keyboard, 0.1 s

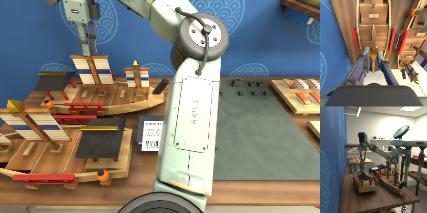R -239 229 489, -18 98 0, -1 0 -100, 17. Base. Head 0 46. Camera 490, 0 72 70, 100 0 0

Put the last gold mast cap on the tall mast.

> x9
